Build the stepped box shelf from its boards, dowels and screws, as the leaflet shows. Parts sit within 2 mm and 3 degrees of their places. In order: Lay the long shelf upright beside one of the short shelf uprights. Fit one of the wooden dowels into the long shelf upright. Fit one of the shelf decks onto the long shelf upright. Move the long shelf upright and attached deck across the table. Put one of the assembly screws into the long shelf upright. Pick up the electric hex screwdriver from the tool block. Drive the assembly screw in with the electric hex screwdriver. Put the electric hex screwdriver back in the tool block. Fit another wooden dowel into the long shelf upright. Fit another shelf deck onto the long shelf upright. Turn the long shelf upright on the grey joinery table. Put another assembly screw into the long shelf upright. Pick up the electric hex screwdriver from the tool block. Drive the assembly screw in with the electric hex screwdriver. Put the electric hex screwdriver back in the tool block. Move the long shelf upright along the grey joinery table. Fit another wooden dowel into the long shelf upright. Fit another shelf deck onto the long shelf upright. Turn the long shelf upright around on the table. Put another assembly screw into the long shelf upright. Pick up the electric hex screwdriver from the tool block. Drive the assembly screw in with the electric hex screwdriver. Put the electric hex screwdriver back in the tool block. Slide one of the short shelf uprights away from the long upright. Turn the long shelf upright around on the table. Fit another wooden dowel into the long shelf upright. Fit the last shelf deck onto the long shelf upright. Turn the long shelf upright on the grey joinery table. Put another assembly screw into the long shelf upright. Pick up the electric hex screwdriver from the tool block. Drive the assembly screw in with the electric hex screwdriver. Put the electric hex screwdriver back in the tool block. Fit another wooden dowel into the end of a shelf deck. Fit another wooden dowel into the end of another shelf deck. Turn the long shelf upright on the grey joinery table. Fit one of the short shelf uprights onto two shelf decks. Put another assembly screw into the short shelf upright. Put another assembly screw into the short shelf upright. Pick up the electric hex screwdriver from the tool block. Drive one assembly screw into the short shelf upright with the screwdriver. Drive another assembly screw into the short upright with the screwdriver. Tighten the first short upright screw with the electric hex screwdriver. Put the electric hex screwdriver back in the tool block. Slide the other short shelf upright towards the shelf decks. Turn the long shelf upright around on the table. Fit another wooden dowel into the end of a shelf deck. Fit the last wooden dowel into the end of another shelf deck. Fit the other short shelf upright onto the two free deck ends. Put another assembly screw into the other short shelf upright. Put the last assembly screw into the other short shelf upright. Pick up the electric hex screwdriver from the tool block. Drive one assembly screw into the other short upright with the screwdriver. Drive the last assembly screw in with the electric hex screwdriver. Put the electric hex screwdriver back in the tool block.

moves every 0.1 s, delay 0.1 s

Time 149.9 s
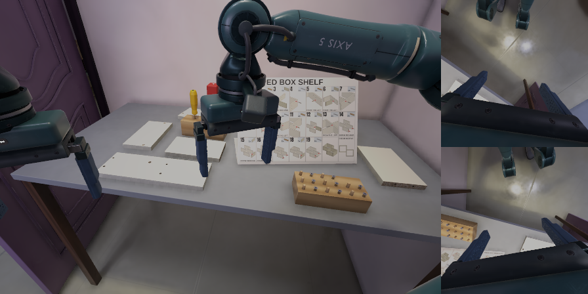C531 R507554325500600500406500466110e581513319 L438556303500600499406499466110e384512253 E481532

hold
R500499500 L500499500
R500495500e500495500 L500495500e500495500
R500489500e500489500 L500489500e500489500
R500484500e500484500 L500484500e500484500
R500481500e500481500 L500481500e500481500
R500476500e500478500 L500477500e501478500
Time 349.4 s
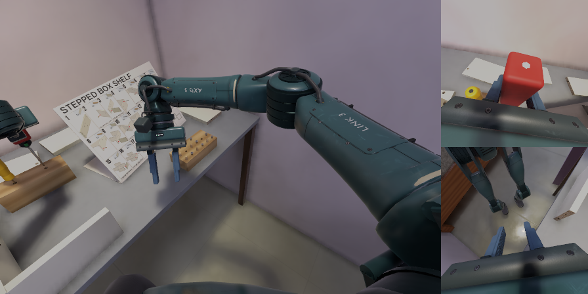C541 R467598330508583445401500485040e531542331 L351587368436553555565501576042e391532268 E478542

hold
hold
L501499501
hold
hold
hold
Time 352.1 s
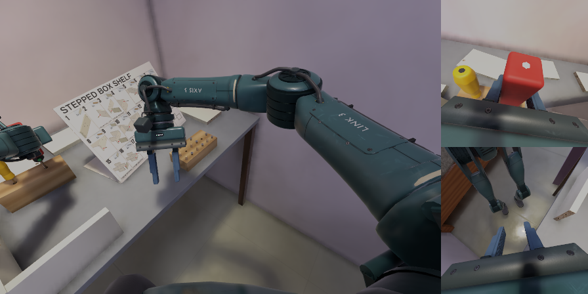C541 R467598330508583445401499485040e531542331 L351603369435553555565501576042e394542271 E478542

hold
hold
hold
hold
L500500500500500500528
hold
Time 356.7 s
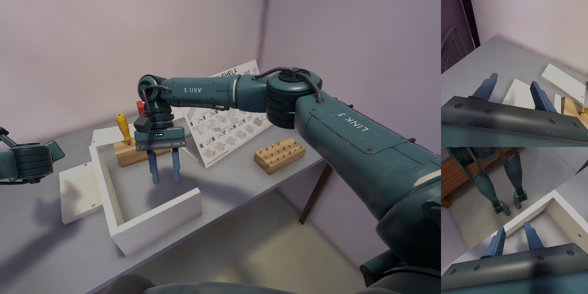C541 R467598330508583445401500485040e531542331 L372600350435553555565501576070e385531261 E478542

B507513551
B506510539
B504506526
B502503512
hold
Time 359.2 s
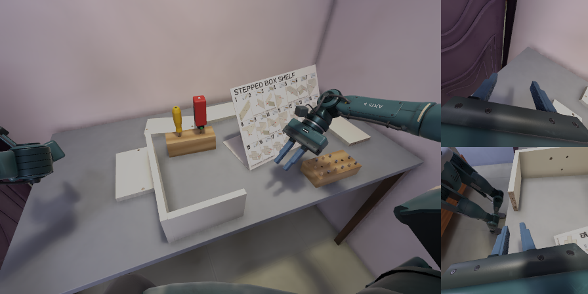C541 R545607353438567460444497583023e608546309 L372600351435553555565501576070e385531261 E478542

R553515515499523498500
R553517516500522498500
R550517516500521497500
R540515514500517497500
R529512510500512498500
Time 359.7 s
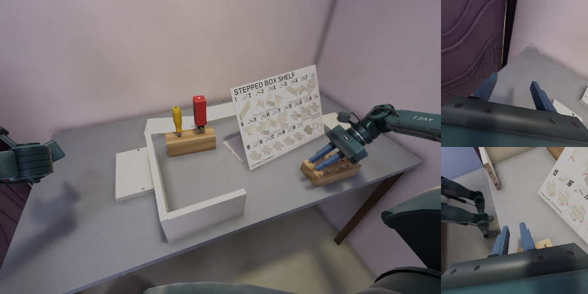C541 R571614361429569485480500598023e616545300 L372600351435553555565501576070e385531261 E478542

R515507506500506499500e499498502
hold
hold
hold
hold
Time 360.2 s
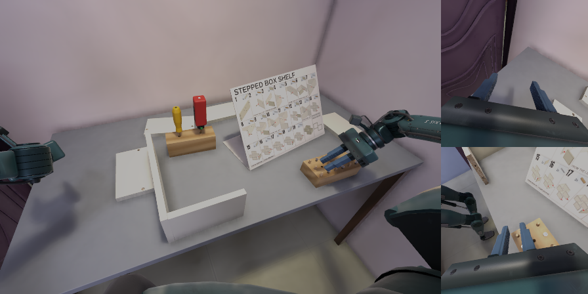C541 R581618365429570496495500600023e616545300 L372600350435553555565501576070e385531261 E478542

hold
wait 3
R500508500501500500500
R500516500
R500517500501500500500
R501514500
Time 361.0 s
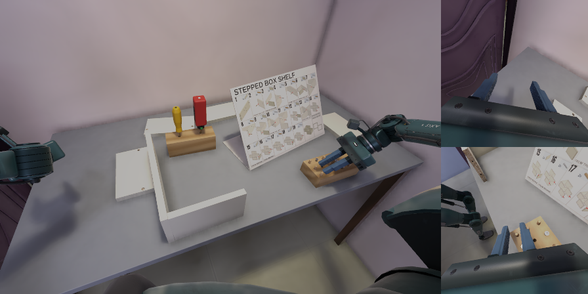C541 R581623365429570497495499600023e615546301 L372600350435553555565501576070e385531261 E478542

R501513499
R500511500
R500507500
hold
hold
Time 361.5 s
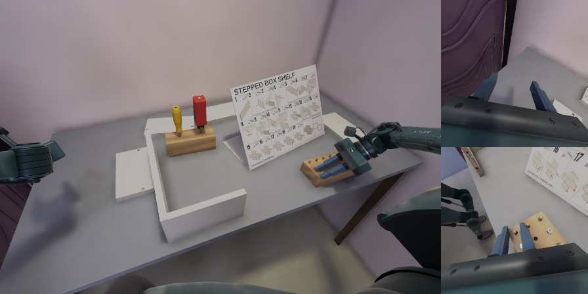C541 R581628365429570497495499600023e613549303 L372600350435553555565501576070e385531261 E478542

hold
R500500500500500500477
hold
hold
hold
hold
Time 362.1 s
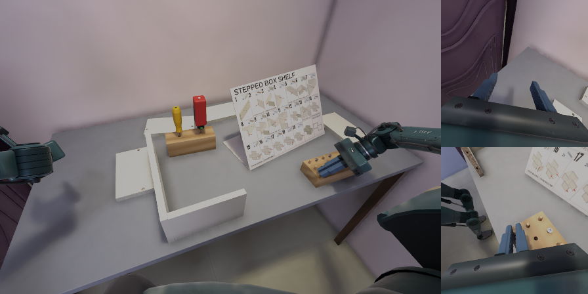C541 R581628365429570497495499600006e613549303 L372600350435553555565501576070e385531261 E478542

hold
hold
hold
R500492500
R500484500
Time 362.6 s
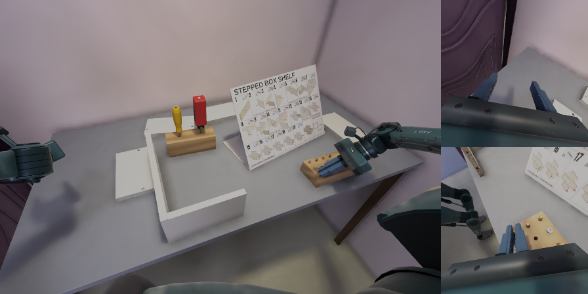C541 R581628365429571497495499600006e613549303 L372600350435553555565501576070e385531261 E478542

R500480500
R499480500
R499480501
R500483500
R500490500
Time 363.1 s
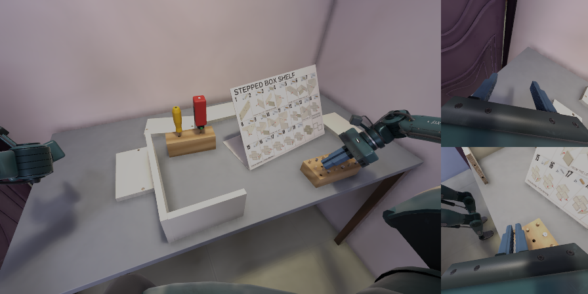C541 R581617365429571497495499600006e617545299 L372600350435553555565501576070e385531261 E478542

R500496500
hold
R500500500
R498499500499501500500 L502500501500500500470
R487495502493506500500 L514500504497500499500
R473490505487512501500 L528500508494500499500
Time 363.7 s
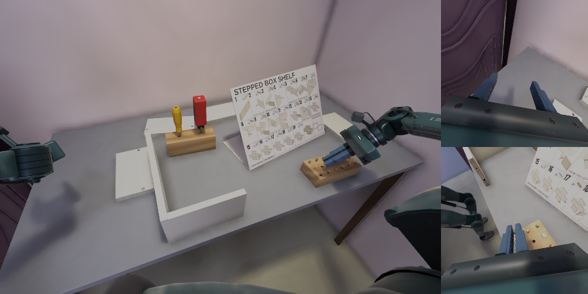C541 R581615365429570497495500600006e617544298 L372600351435553555565501576067e385531261 E478542

R460485506481517501500 L542499510490500498500
R453481504477521501500 L551498510487500496500e527494526
R449480501476523502500 L555495509485502494500e528491524
R449481499475524502500 L557493506484504492500e527491521
R449483497475524502500 L558493502482506489500
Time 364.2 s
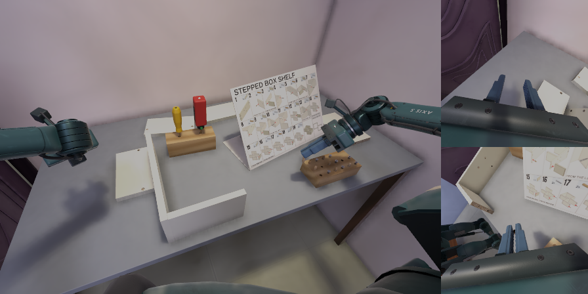C541 R563608366427569495522530593006e616543300 L391599355438564545566510575040e397528272 E478542

R449485496475523501500 L559494501481508486500
R449488495475523502500 L560496501481511484500
R449491494475524502500 L561500501482514482500
R448495494474524502500e488499516 L559506503483516480500
R447498496474523501500e485498518 L556510506485516480500
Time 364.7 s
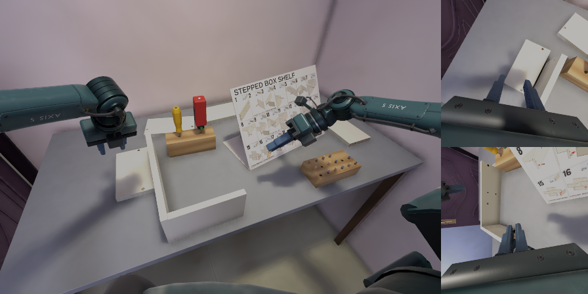C541 R535600364424565496554566552006e613543304 L423596357462589527579516559040e409528280 E478542

R445503498475523501500e480499522 L545512507489514483500
R444509499475524502500e474501526 L531510506493510488500
R444514502476524502500 L516506503497505494500
R444519505476522501500 L505502501499502498500
R446523509477521501500
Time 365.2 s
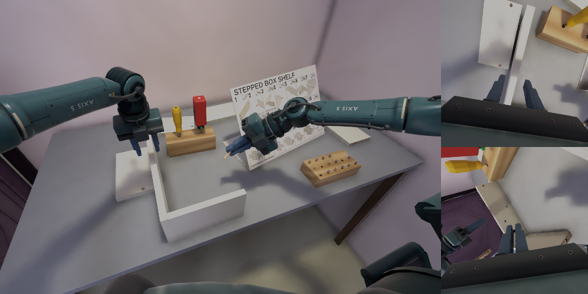C541 R502603362421562501561578485006e600542317 L447601360496599511593500536040e419536286 E478542

R448528512479520501500
R450531515481519501500
R452533517482518501500
R455535519483517500500
R458535520484515500500
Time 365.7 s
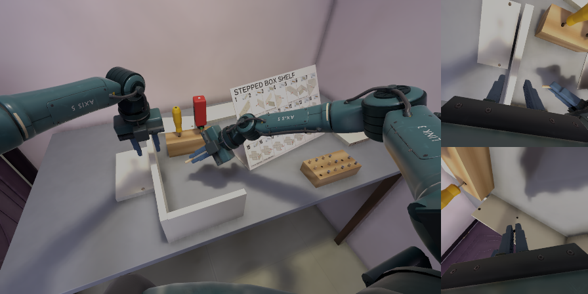C541 R473617369421561504545563437006e574550330 L448601360496599511594500535040e419536286 E478542

R466529517488512500500
R476522512492509500500
R488512507496505500500
hold
hold
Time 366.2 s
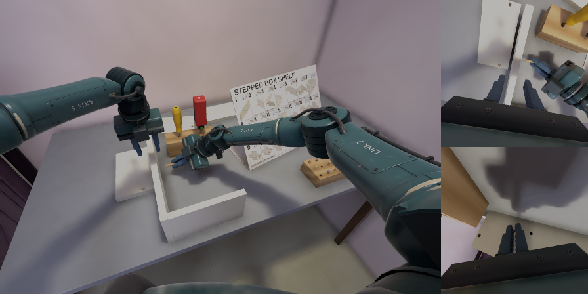C541 R457630376422562507532548418006e552560331 L448601360496599511594500535040e419536286 E478542

hold
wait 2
R501500501 L500500501
hold
L501501501
hold
